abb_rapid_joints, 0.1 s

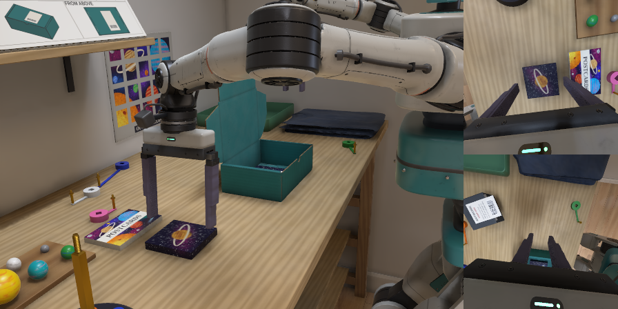R joints 112 50 -94 95 -75 101 -42, 467 -269 1003, 0 0 -100, -100 3 0, 40. L joints 111 53 -120 93 -83 80 -54, 490 355 857, -1 10 -99, 100 1 -1, 119. Torso joints 294. Base. Camera 65 983 1216, 42 -85 -31, -90 -43 -4
T_ROB_R: MoveAbsJ [111.7,50.3,-93.7,95.1,-74.9,101.4,-42.3], vmax, fine, tool0;
T_ROB_R: g_MoveTo 40.0;
T_ROB_L: MoveAbsJ [110.8,53.1,-120.0,92.6,-82.7,80.5,-53.8], vmax, fine, tool0;
T_ROB_L: g_MoveTo 119.0;
Set_torso [293.9];
Set_base [0.0,0.0,0.0];

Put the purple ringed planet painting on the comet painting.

T_ROB_R: MoveAbsJ [111.7,50.2,-93.7,95.1,-74.9,101.4,-42.3], vmax, fine, tool0;
T_ROB_L: MoveAbsJ [110.8,53.1,-120.0,92.7,-82.8,80.4,-54.0], vmax, fine, tool0;
Set_base [-0.1,-0.1,0.0];
